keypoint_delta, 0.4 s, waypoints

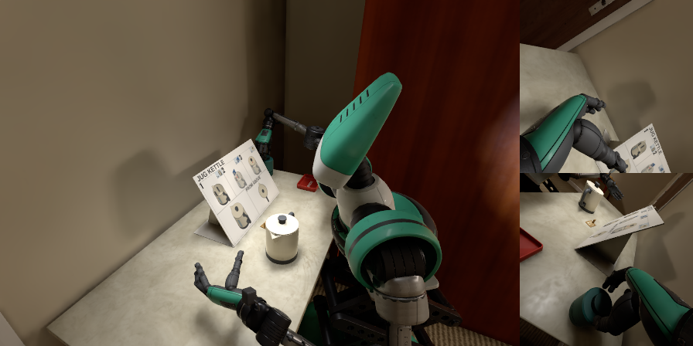R 21 587 1330, 0 100 -1, -42 -1 -91, 53, tips 15 13 124, 24 80 125, 6 81 125, -10 40 66, -21 39 60. L -119 531 516, -16 -13 98, 96 -27 12, 96, tips 15 12 123, 21 -106 124, 4 -106 125, -13 -107 122, -28 -104 102. Base. Camera 705, -1 46 89, 100 2 0

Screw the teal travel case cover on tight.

R497504499497500490509501516t500507500i500491500m500491500r500500500l500500500 B500500500
